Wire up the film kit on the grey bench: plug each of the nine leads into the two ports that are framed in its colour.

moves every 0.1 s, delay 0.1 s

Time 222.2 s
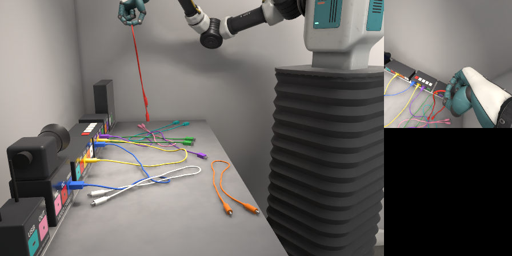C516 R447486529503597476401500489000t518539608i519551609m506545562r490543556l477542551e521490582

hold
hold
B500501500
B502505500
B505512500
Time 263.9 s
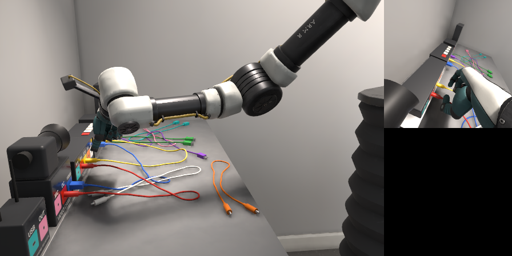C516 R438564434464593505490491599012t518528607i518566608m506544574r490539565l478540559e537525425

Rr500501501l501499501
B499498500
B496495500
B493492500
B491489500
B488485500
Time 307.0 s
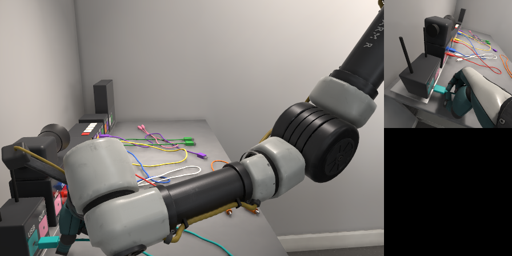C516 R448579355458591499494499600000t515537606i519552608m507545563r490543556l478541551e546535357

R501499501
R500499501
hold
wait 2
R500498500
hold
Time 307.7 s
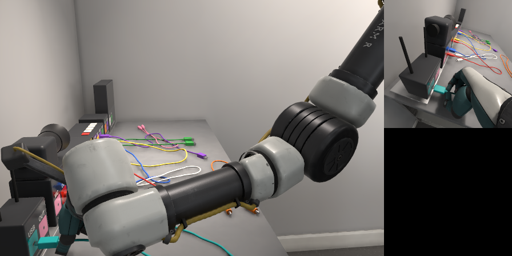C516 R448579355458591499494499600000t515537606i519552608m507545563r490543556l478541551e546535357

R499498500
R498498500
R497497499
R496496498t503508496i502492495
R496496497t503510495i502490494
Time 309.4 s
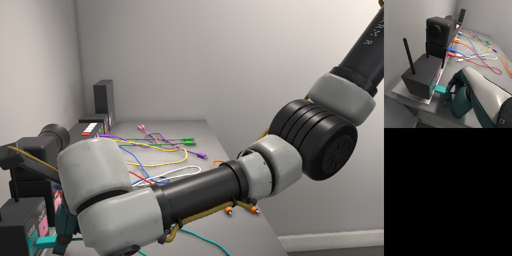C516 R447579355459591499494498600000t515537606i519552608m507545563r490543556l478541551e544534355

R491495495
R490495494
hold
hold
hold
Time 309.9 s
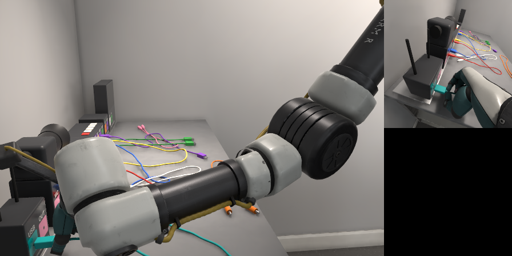C516 R446579354459591499495498600000t515537606i519552608m507545563r490543556l478541551e543533354

hold
R491495495
R489495495
R487494495
R488495495
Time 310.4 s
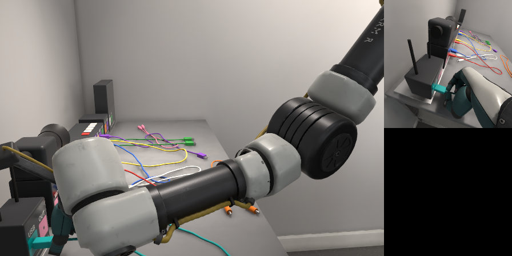C516 R446579354459591499495498600000t515537606i519552608m507545563r490543556l478541551e542532354

hold
R489493494
hold
hold
R495495497500500501500t504512493i503488491m500500501r500500501
R500498499500500500500t503505497i501496496m500499505r500499504l501499503
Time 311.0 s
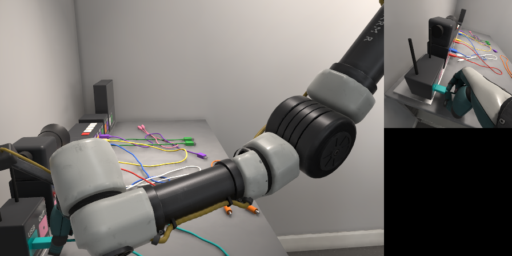C516 R445579354459591499495498600000t515538606i519552608m507544563r490543556l478541551e543532354

R501498500t502497500i499507499m499499510r500498509l501498507
Rt502494501i499510500m499500507r500499506
R501495499t502493501i498510500m500500503r500499503l500499503
R503493500t502493501i499509500m500500502r500500502l500500502
R505489500t502492502m500500502l500500502
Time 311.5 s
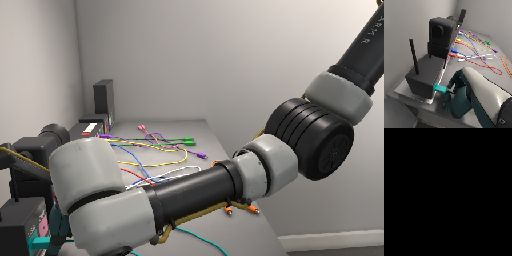C516 R446578354459591499495498600008t517531606i518564607m506543571r490541563l479539557e543533355

R508484502t500496500i500502500
R514479509500502500500t499499500m500500502r500500502
R520476518500505501500r500499501
R526479528500508502500
R530485537500510503500
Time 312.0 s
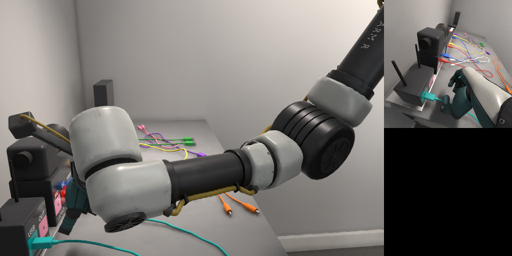C516 R454568362458591502501498600012t517528607i518566607m506543574r490540566l479539559e548536364

R533494542499512503500
R532503542499512502500
R529515537500510502500
R523524529501508502500
R515523519500506501500
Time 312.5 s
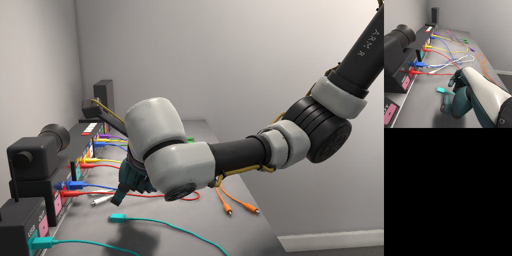C516 R469573382454589510520500598012t517528607i518566607m506543574r490540566l479539559e558538385

R509517511500504500500
R505509504
R502503500
hold
hold
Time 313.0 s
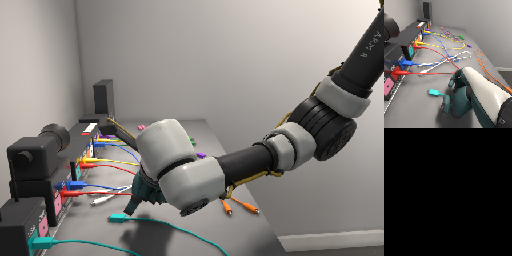C516 R471579386455589511524500597012t517528607i518566607m506543574r490540566l479539559e561538387

hold
hold
R500498499
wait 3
R496505501500496501500
R492512502500493501500
R492519503500492500500
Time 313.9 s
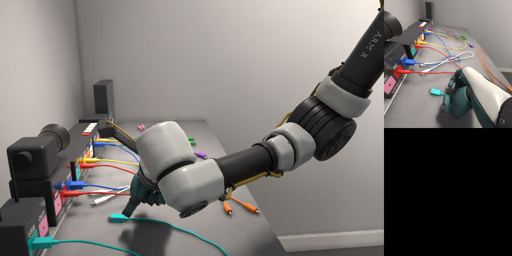C516 R469581386454588509519500598012t517528607i518566607m506543574r490540566l479539559e561538387

R493521503500492500500
R496516502
R499509500t500505500i500495500
hold
hold
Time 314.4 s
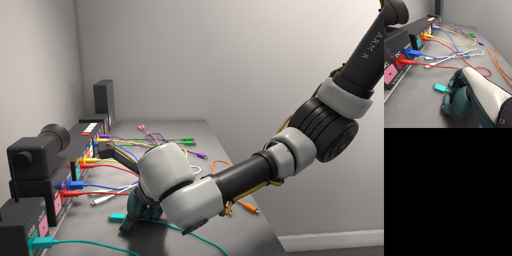C516 R467589387453588505512500599007t518531607i518563608m506543574r490540566l479539559e561539386

Ri501495500
Ri501495500
Rt500502500
Rt500503500i500495500
Rt500504500i500495500
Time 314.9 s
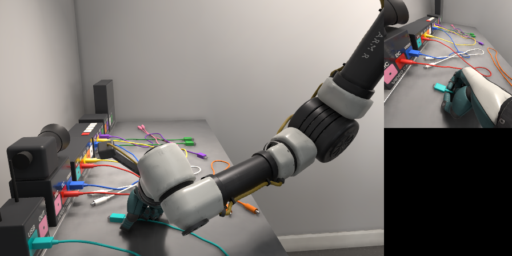C516 R467589387453588505512500599001t518534606i519557608m506543574r490540566l479539559e561539386

Ri500495500
Rt500503500i501495500
Rt500501499i501497499
Rt501507496i502492495m500500498r500501498l500500498
Rt501513492i502487491m500500497r500500497
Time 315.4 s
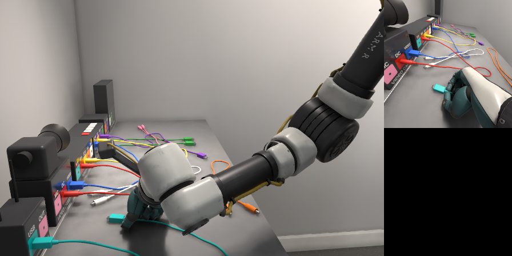C516 R467589387453588505512500599000t518536606i520552608m506543573r490541565l479539558e561539386

R500499499t500511494i501490493m500500497l501500497
Rt500507497i500494497m500500497r500500497
Rm500500497r500500497l501501498
Rm500500497l500500498
Rm500500497r500500497l500500498
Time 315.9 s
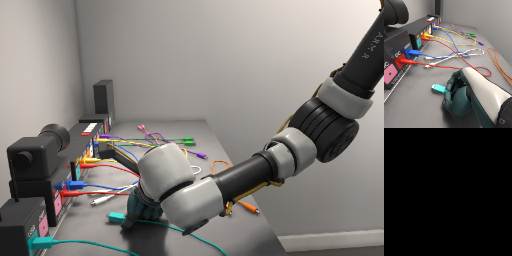C516 R467589387453588505512500599000t518537606i520552608m506543568r491540561l479540555e561539386

hold
R501497499t500508496i500493495m500500497r500501497l500501498
R501494499t501509495i501491494m500500497l500501498
R500488500t500507497i500493496m500500497r499501498l500501498
R500482500m500501498r499501498
R501479499l500501499
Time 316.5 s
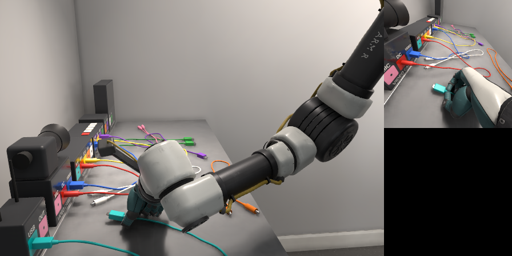C516 R467586387453588505512500599000t517537606i519552608m506544564r490541557l479541552e561538388

R501479499500499500500m500501499r500501499l500501499
R501483500
R500489500
hold
R500497499
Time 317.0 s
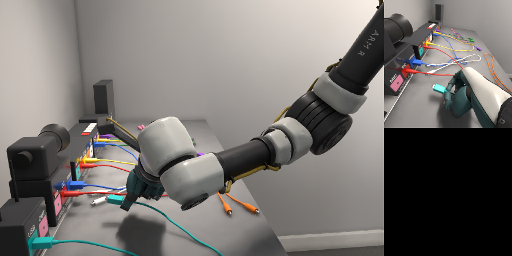C516 R467578387453588505511500599000t517537607i519552608m506545563r490542556l478542551e560537391

hold
R501498499
R501497500
R499491503
R496484509500499499500
R491476520500497498500
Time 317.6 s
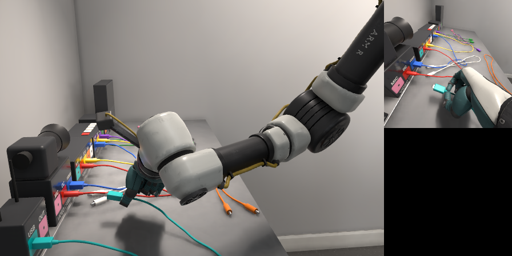C516 R466575389453588505510500599000t517537607i519552608m506545563r490542556l478542551e559535394

R486473530499496497500
R482478540499495496500
R479488546499494496500
R477496549499493496500
R477502548498493496500t501509496i502492495r500501500
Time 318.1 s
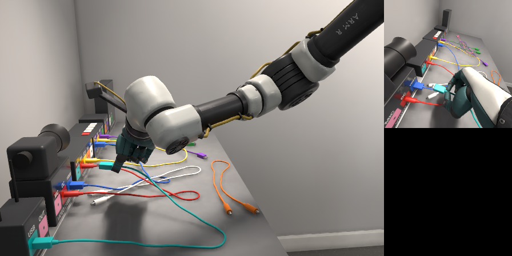C516 R456567410459591499500502600000t517537607i519552608m506545563r490542556l478542551e550515415

R479509542499494496500t501510495i502490494
R480516533500496497500t501512494i502489493
R481520520500497498500t502513493i503488492
R483519508t502514492i503487491
R487513500t502515491i503486490
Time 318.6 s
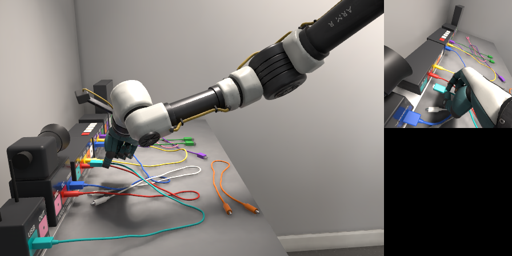C516 R445576426465593494493504600000t517537607i519551608m506545563r490543556l478542551e544516409

R491508497
R496504497t502513493i503488492
Rt501509495i502492494r499501499
Rt501507496i502493496
hold
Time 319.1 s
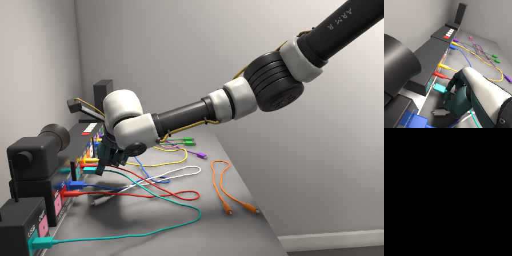C516 R442579425464593494493503600000t518537607i520552608m506545563r490543556l478542551e542518404

hold
Ri497494496
hold
R502497499
hold
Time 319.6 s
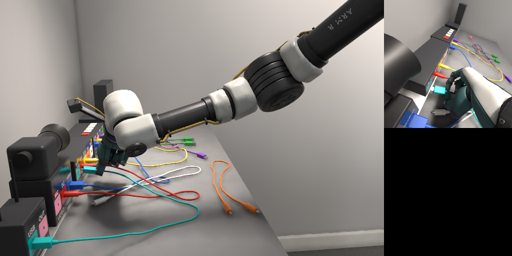C516 R442579425464593494493503600000t516537606i521552608m506545563r489544556l478542551e542519404

Rt502505498i500495497m500500501r500499501l501499501
R501498499m500500503r500499503l501499502
hold
hold
R501500500497503498500
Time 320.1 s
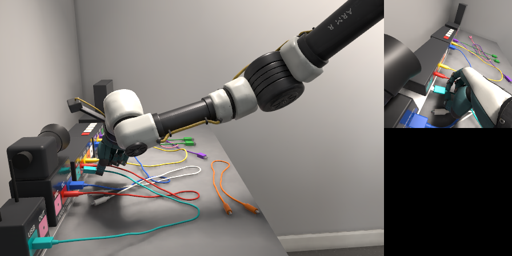C516 R442578425464593495493503600000t516537607i521552609m506545566r490542558l479541553e542518404

R501501500494506497500i499495497m500499501r500499501l500500501
R500501500493507496500
R500502500493508495500
R500502500492508496500
R501501499493506497500t502507497i501494496m500501499r500501499l501500499
